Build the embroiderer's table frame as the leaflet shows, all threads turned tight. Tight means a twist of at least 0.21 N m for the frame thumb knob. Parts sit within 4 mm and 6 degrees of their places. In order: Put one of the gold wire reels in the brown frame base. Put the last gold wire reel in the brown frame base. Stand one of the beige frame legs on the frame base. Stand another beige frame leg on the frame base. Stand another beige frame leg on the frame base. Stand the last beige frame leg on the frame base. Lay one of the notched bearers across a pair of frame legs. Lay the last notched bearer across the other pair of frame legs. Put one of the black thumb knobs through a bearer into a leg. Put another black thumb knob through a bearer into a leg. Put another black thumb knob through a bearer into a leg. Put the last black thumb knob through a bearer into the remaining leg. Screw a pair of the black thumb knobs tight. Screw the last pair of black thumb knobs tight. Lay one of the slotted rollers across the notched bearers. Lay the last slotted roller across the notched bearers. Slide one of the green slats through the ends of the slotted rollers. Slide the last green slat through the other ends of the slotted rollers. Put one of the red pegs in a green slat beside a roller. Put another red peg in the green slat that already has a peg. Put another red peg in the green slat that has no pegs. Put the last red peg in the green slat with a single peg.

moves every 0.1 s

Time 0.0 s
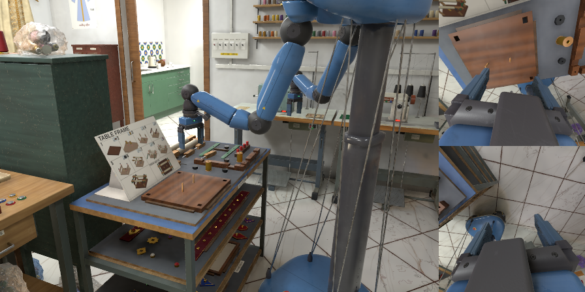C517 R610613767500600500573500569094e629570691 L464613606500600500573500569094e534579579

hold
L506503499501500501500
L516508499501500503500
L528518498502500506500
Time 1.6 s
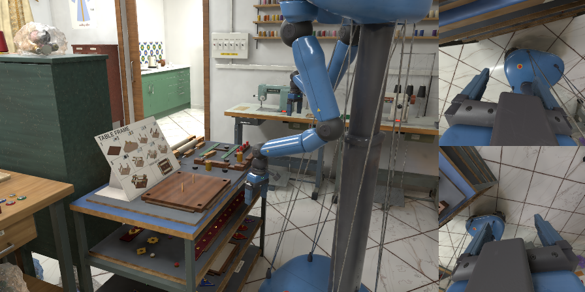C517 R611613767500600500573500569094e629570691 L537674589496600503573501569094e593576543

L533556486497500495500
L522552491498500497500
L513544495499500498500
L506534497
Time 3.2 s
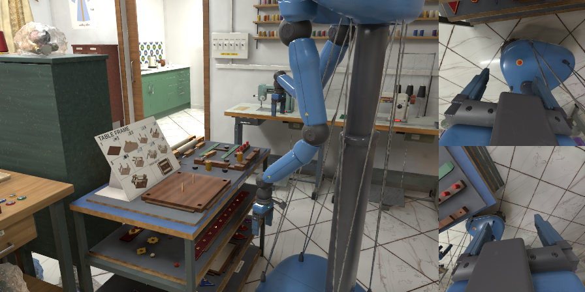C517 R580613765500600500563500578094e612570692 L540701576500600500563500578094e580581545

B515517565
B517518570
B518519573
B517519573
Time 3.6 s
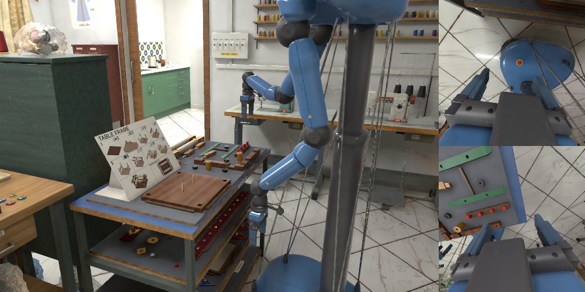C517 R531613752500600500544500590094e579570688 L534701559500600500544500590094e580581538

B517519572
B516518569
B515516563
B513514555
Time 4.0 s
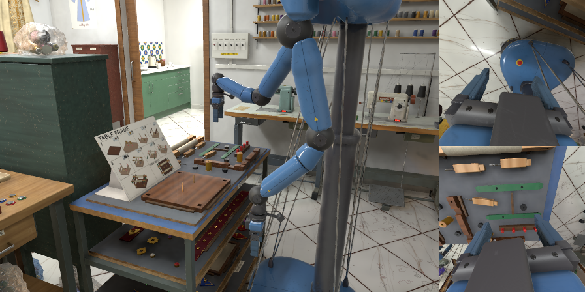C517 R489613730500600500525500597094e548570677 L532701542500600500525500597094e581581531

B511511546
B508509535
B506505522
B503502510
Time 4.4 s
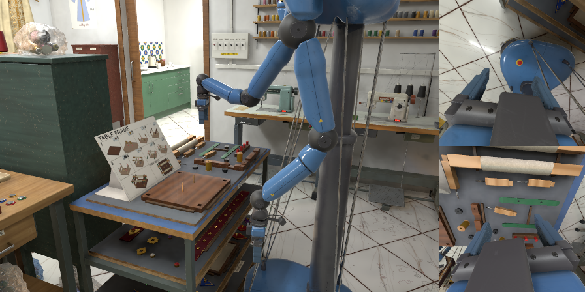C517 R471613718500600500515500599094e533570669 L532701534500600500515500599094e582581527

hold
hold
hold
hold
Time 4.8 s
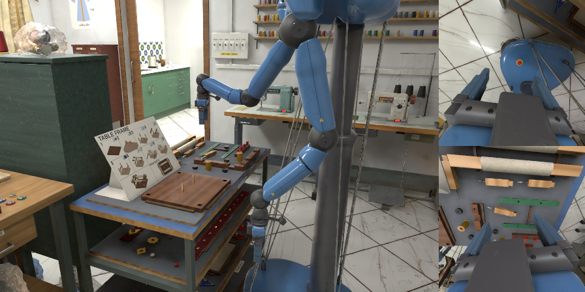C517 R472613718500600500515500599094e533570669 L532701535500600500515500599094e582581527

hold
hold
R500503500 L500503500
R501509501e500509500 L500508500e500509500
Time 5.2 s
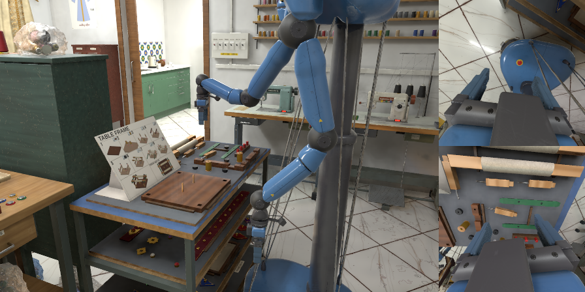C517 R471614718500600500515500599094e533570669 L532702534500600500515500599094e582581527

R501515500e500517500 L500515500e502517500
R500520500e500521500 L500521500e500521500
R499525500e500521500 L500525500e496522500
R500525500e500521500 L500525500e496522500
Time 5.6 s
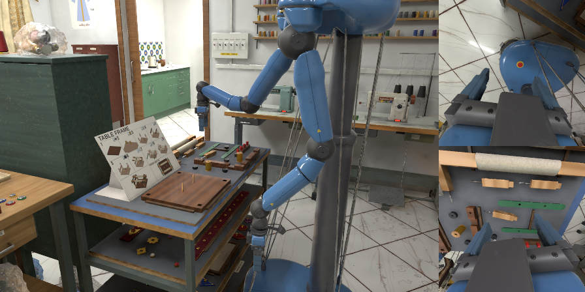C517 R472625718500600500515500599094e533578669 L532712535500600500515500599094e581589527

R500521500e500520500 L500521500e499520500
R500519500e500520500 L500519500e500519500
R500519500e500520500 L500519500e501520500
R500520500e500521500 L500520500e500520500
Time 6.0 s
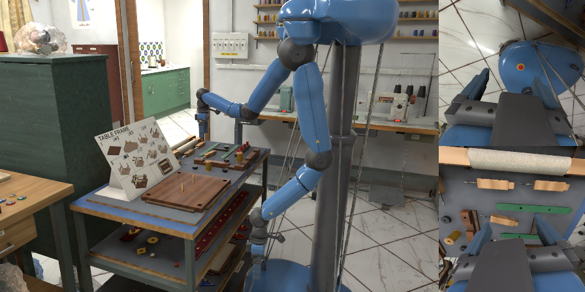C517 R472634718500600500515500599094e533587669 L532722535500600500515500599094e581599527

R500518500e500520500 L500519500e501520500
R500519500e500520500 L500519500e500520500
R500519500e500520500 L500519500e501520500
R500519500e500520500 L500518500e501520500
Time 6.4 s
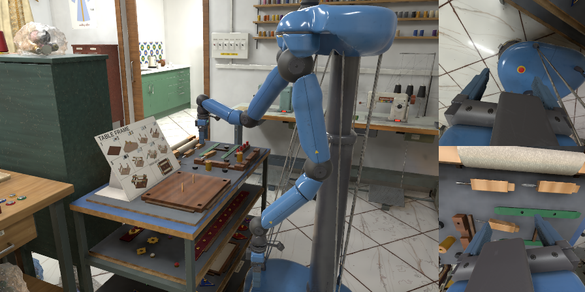C517 R472643718500600500515500599094e533596669 L532730535500600500515500599094e581608527

R500515500e499519500 L500515500e504518499
R500508500e499514500 L500509500e505513499
hold
hold
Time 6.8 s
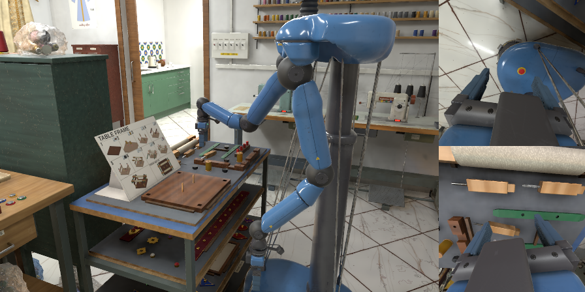C517 R471645718500600500515500599094e533602669 L532733535500600500515500599094e583613527

hold
hold
hold
R502497489500499501500
R503494476500499503492
